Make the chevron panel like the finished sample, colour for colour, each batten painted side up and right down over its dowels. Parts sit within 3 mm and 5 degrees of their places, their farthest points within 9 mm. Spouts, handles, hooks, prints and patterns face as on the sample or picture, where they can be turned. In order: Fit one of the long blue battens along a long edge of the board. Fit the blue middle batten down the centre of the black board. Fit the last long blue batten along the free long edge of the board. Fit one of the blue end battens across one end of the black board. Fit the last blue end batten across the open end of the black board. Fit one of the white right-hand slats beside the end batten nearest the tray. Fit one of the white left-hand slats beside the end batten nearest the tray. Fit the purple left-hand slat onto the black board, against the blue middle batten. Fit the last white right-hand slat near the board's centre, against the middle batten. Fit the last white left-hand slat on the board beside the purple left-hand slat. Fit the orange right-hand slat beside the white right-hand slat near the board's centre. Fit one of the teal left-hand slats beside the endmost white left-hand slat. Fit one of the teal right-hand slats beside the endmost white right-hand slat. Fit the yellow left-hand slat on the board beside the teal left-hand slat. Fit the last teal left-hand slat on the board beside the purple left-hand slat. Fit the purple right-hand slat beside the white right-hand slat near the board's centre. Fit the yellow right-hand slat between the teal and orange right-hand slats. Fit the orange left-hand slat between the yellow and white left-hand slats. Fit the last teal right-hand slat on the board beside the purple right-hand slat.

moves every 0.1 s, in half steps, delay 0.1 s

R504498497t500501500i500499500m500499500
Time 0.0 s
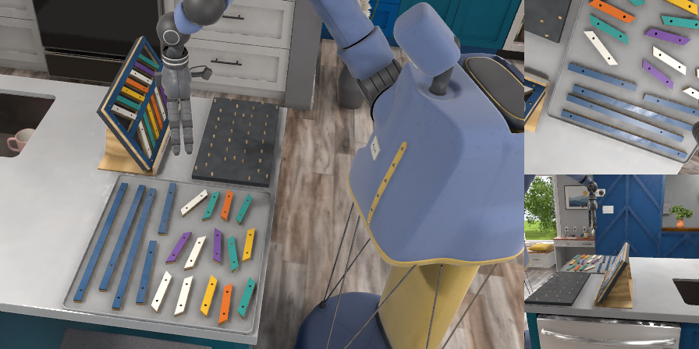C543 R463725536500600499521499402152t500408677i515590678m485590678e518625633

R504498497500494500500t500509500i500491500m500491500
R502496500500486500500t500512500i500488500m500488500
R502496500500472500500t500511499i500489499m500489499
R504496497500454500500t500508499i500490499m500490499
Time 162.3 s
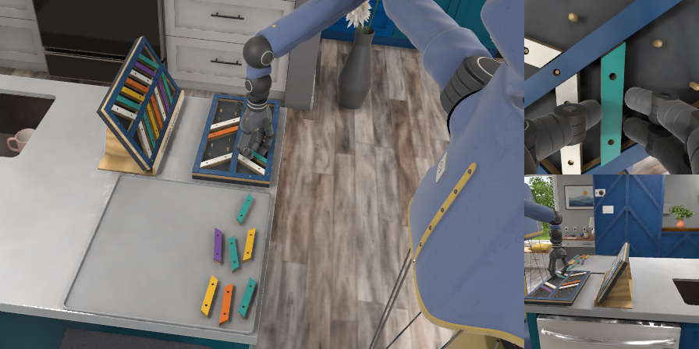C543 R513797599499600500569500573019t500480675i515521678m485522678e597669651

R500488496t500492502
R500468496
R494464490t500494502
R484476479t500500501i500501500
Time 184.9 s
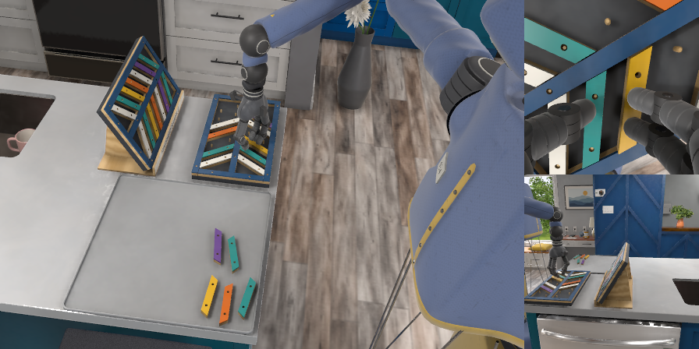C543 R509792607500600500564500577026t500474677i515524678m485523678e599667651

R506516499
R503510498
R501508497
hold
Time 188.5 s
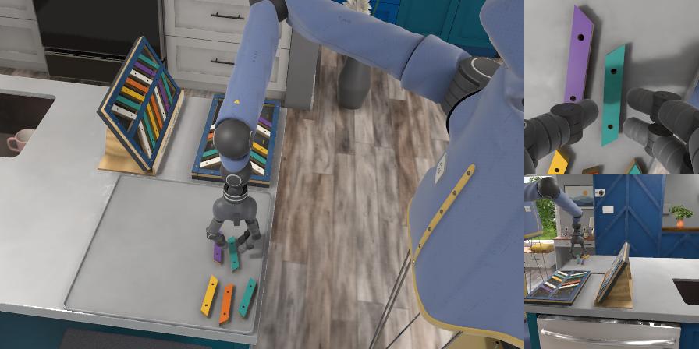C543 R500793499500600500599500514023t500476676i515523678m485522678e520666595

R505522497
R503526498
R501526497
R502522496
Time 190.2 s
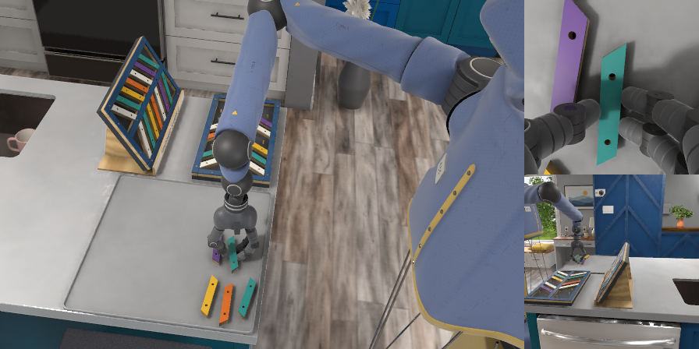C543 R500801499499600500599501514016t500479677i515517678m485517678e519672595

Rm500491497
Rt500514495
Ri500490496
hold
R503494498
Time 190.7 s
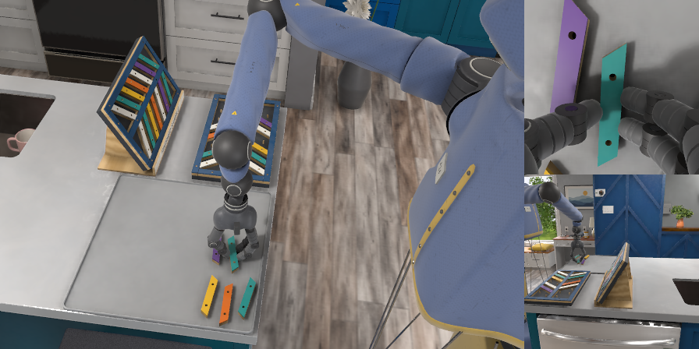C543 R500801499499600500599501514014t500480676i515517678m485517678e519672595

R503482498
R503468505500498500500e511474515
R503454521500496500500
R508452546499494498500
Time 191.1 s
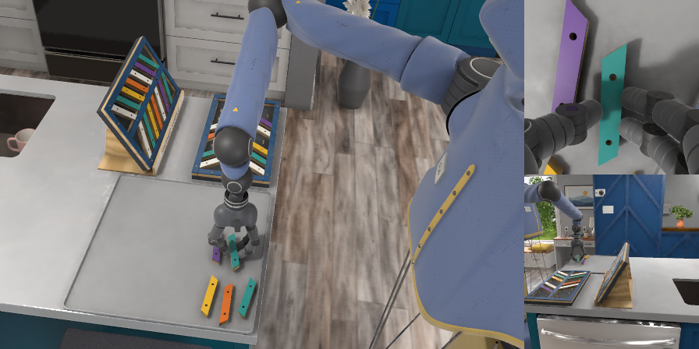C543 R501798500499600500599501515014t500480676i515517678m485517678e520669596

R511460572499492498500
R512474590500488500500
R512486599502486499500e574488578
R513492601502488499500e578492577
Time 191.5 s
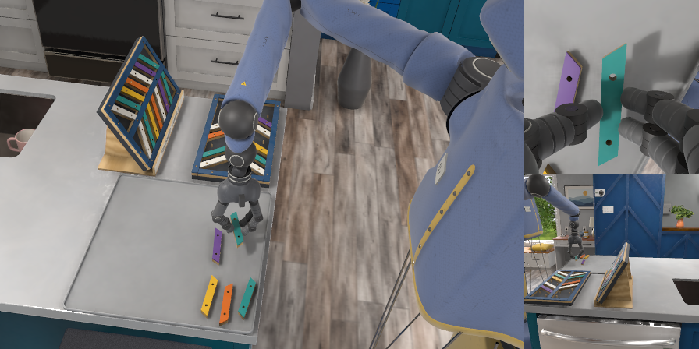C543 R502790515500600499598500521014t500480676i515517678m485517678e532664610

R513496601502488499500e582498575
R513496601500486500500e586500571
R516500601500486500500e589504567
R513496601503488501500
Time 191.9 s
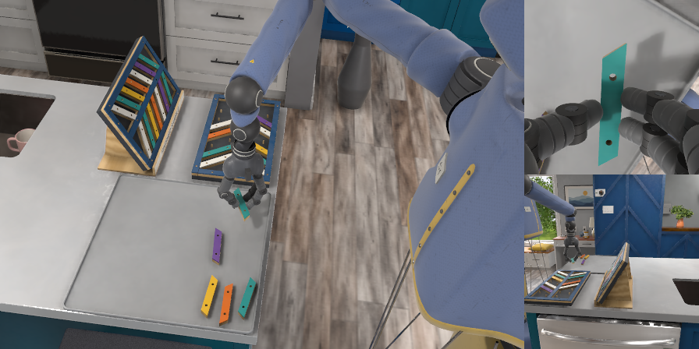C543 R504789535500600500595500530014t500480676i515517678m485517678e550662626

R514498602503488501500
R513498601500488500500
R513496603500486500500e591506547
R514496602502486499500e585504541
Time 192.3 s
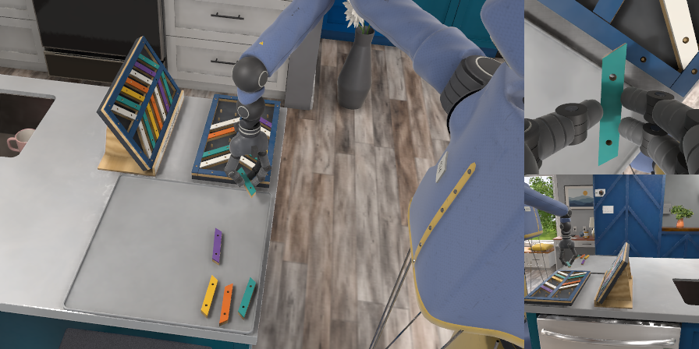C543 R508790559500600500592500539014t500480676i515517678m485517678e570664640

R513496601502488499500e579510533
R512496599503488501500e577512530
R513498601503486501500t500513495m500490496e579514529
R514498602500486500500e573512523
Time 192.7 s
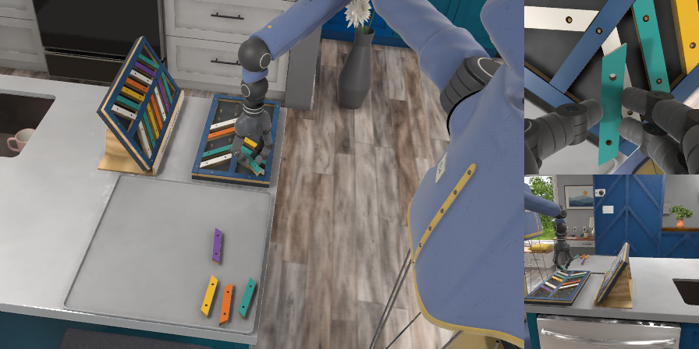C543 R510789585500600500587500550014t500480676i515517678m485517678e589665648

R514498602500488500500
R513496601503488501500
R512496599503488501500
R513496601503486501500
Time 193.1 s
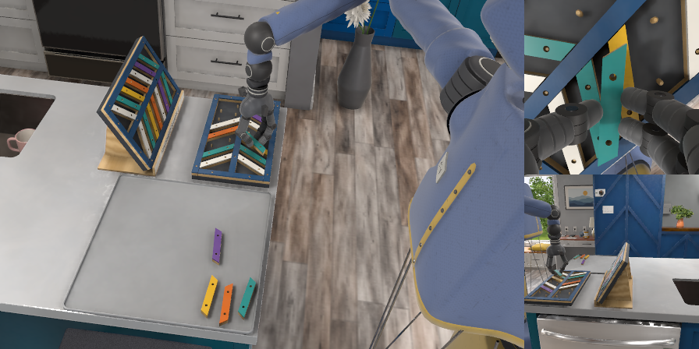C543 R513790608500600499581500558014t500480676i515517678m485517678e605668652

R513496601502486499500e547508510
R513496601502488499500e535506505
R513496601503488501500e535508505
R514498598503488501500e527510503
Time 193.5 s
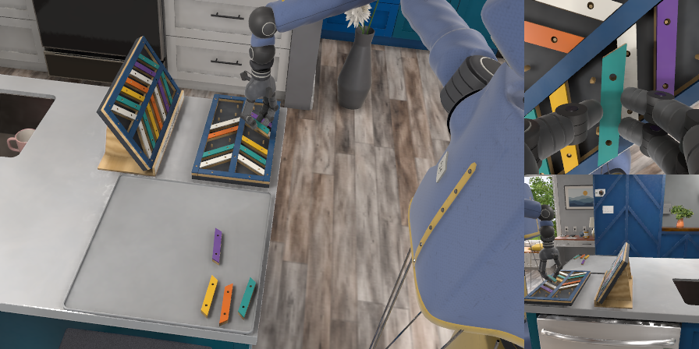C543 R516789632500600499575500566014t500480676i515517678m485517678e615670654

R512500590500488500500e521508504
R510502575500490500500e513506502
R509504561503492501500e504502500
R506504543503494501500
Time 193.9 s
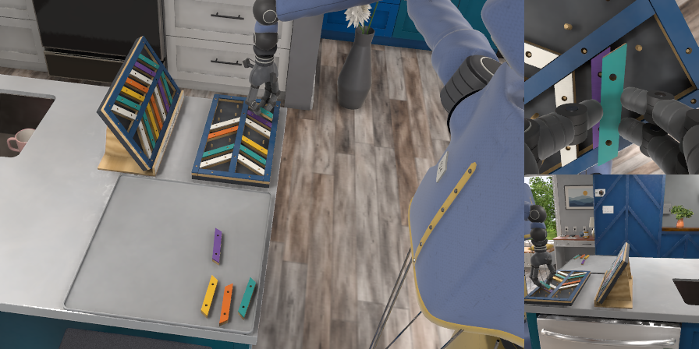C543 R518790652500600499568501573014t500480676i515517678m485517678e621672655

R505506520
R502506508
R503502501503500501500
hold
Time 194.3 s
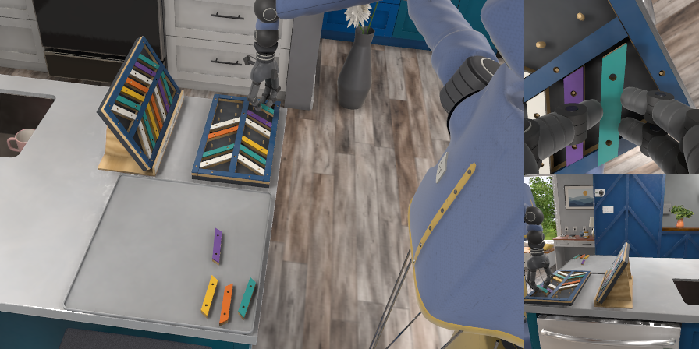C543 R519792659500600499566500575014t500480676i515517678m485517678e622673655

hold
R501496497
R499498498
R499504498501498502500
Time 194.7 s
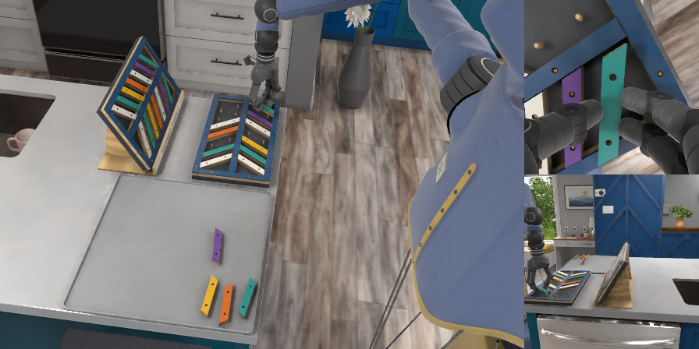C543 R519792659500600500566500575014t500480676i515517678m485517678e622673655

R498506497
R501506497
R501504497
R502504496
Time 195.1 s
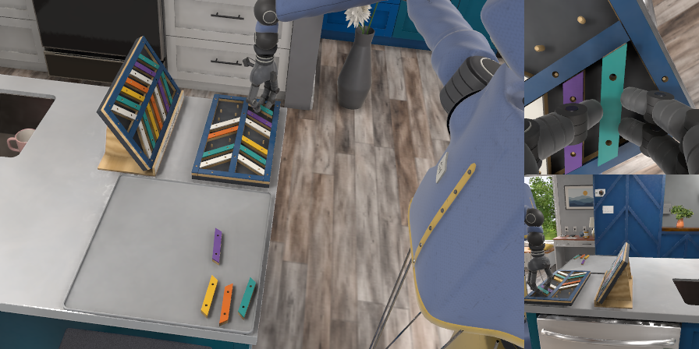C543 R518794659499600500566500575014t500480676i515517678m485517678e621673655

R502506496
R503508498
R501508497
hold
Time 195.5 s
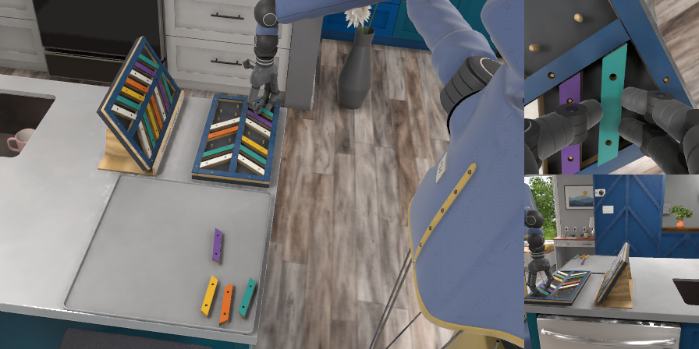C543 R518796659499600501566500575014t500480676i515517678m485517678e621673655

hold
hold
Rt500506498i500495498m500494498
Rt500499500i500499500m500499500
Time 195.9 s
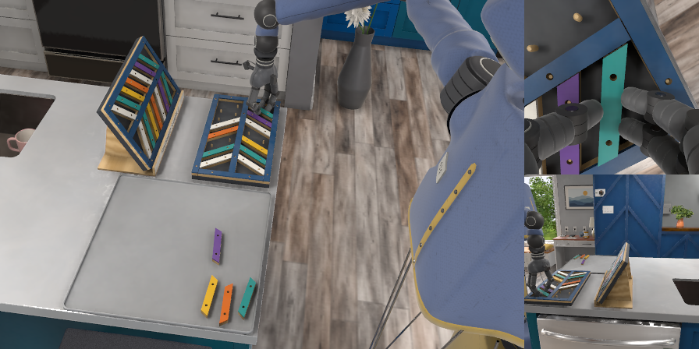C543 R518797659499600500566500575014t500481676i515517678m485517678e621673655

Rt500498500i500501500m500501500
Rt500497500i500502500m500502500
Rt500496500i500503499m500503499
Ri500503500m500503500
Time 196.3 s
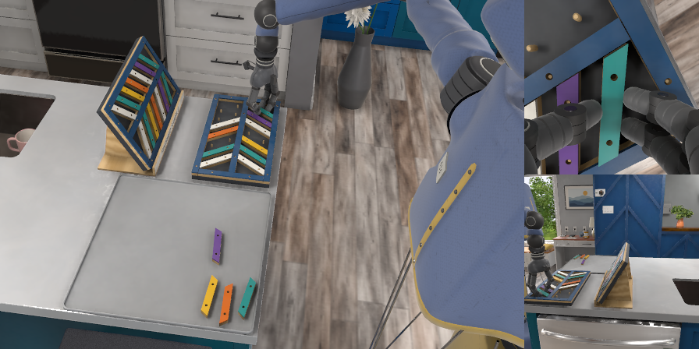C543 R518797659499600500566500575017t500480676i515520678m485520678e621673655

Rt500495501i500502500m500502500
Rt500494501
R501486497t500493502
R501468497t500493502
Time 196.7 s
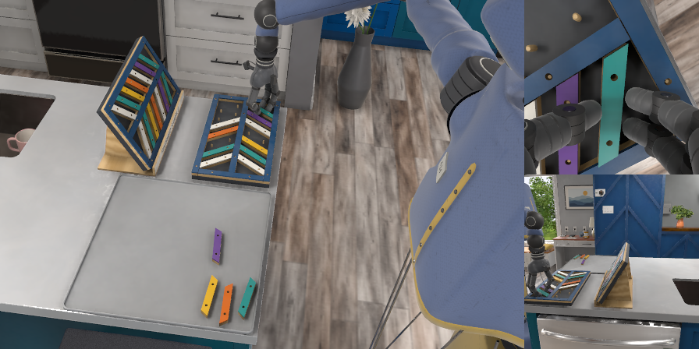C543 R518797659499600500566500575020t500480675i515522678m485522678e621673655

R494464490t500494502
R484474477499500498500t500499500i500501500m500501500
R478488473t500502500
R485498481i500501500m500501500
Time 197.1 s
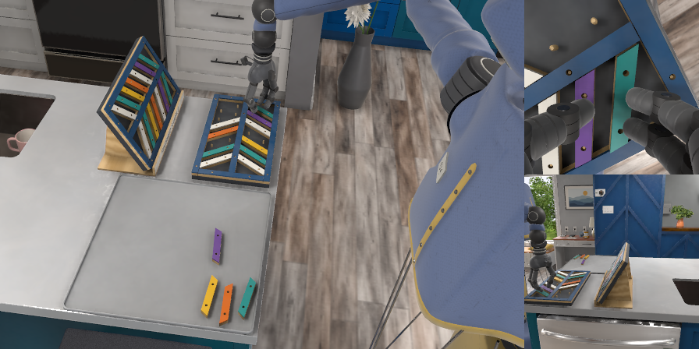C543 R516791656500600500566500575027t500473677i515522678m485522678e620672655

R495506491
R502512496
R503514498
R503512498
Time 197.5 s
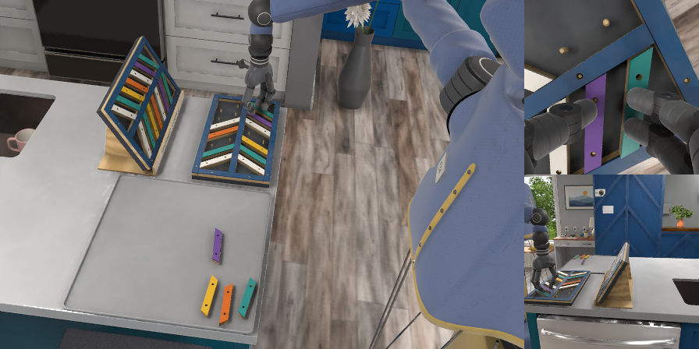C543 R514794655500600500566500575025t500475677i515523678m485523678e617672655

R502508496i500501501
Ri500502501m500502501
hold
Ri500503502
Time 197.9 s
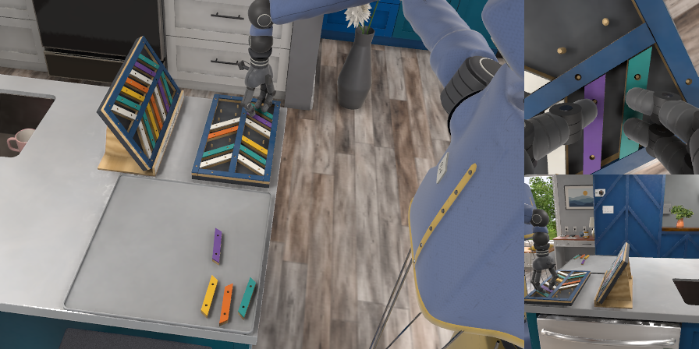C543 R514795655500600501566500575025t500475677i515522677m485522677e616672655

hold
R503500498m500502502
R503488498
R499478487498502501500i500504502
R496470465500506500500i500501500e492486498
R493470439500510500500i500499499m500499499
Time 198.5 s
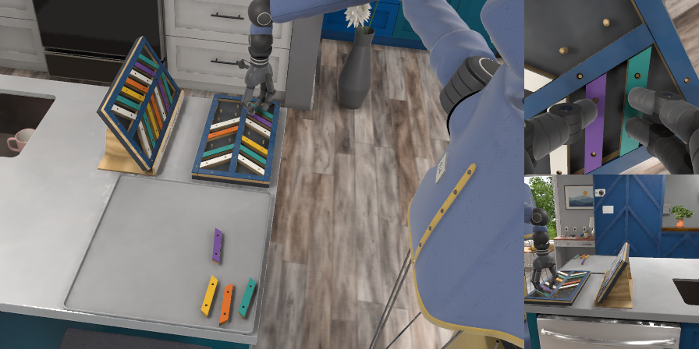C543 R514793654500600500566500575027t500475677i515525679m485524679e617672655

R487478416500514500500
R485488400500516500500
R485494396500516500500
R484496394500516500500
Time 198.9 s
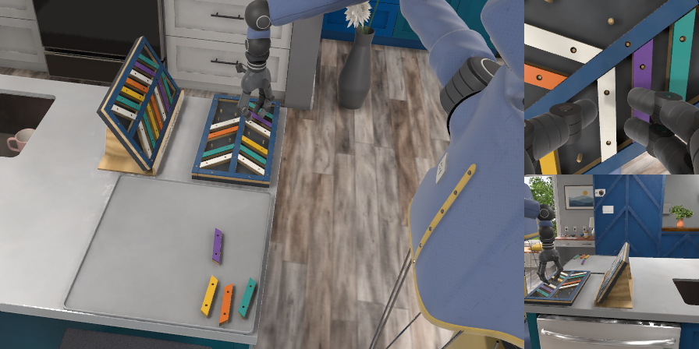C543 R511789637500600501573500568026t500475677i515524678m485523678e613670654

R485498393497518499500e447488488
R484496394497518499500
R484496394500518500500
R485498393500518500500
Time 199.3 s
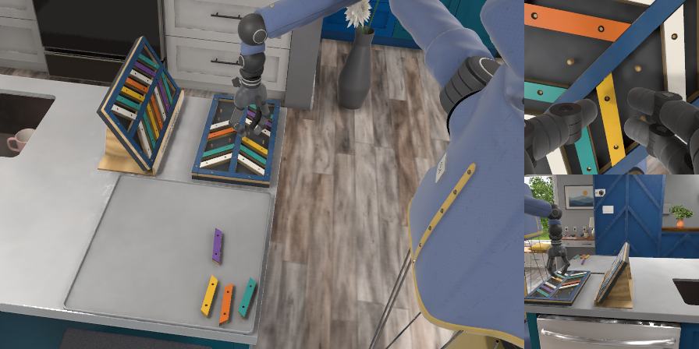C543 R507789614500600500582500557026t500475677i515524678m485523678e601667652

R484496394498516501500e438490480
R485498393498516501500e434492477
R484496394498518501500e429494472
R484498394498518501500e427494468
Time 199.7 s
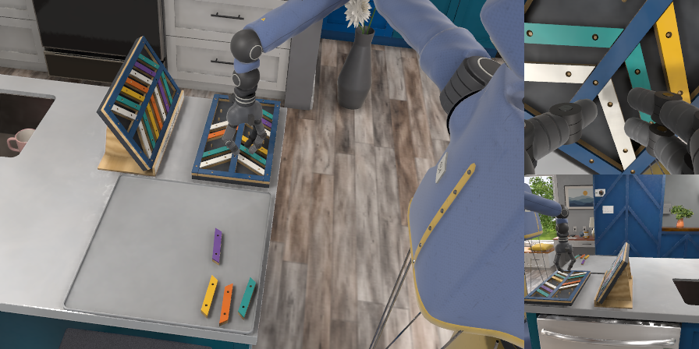C543 R503789591500600501589500546026t500475677i515524678m485523678e586665647

R485496396500516500500
R485496396500518500500
R485498393498518501500
R484496394498516501500e423498454
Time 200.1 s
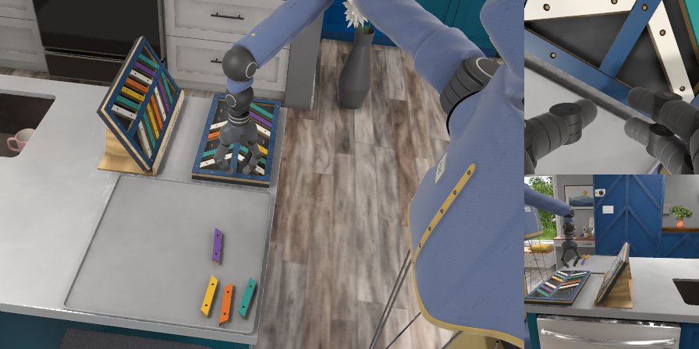C543 R499789567500600501594500533026t500475677i515524678m485523678e568663638

R485496396500516500500e420496449
R483496393498518501500e422500443
R484500392498518501500
R485498396500518500500
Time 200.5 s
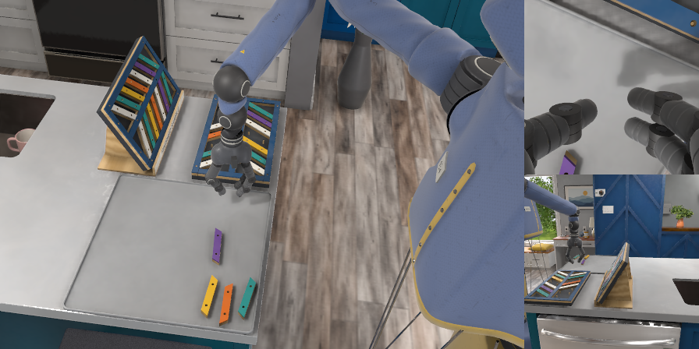C543 R495789544500600501598500520026t500475677i515524678m485523678e550662626

R485498396500518500500
R487500399498516501500e435506434
R488502406498514501500
R487504420498512501500
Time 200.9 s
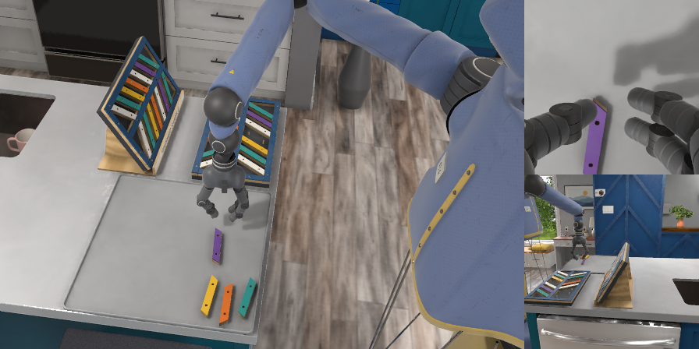C543 R492789521500600501600500506026t500475677i515524678m485523678e532663611

R491508436500510500500
R496512456500508500500
R499514473
R500510488
